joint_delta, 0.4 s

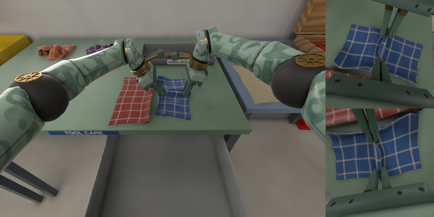R joints 103 6 -109 34 -88 89 -94, 672 -94 878, 0 23 -97, 100 4 0, 10. L joints 94 4 -91 33 -84 79 -89, 672 1 878, 2 -56 -83, -100 -4 0, 3. Torso joints 249. Base. Head 0 46. Camera 185 0 1284, 69 0 -72, 0 -100 0

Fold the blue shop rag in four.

R519501497505498520499496 L518509499520497511515497 B500500500 E499500
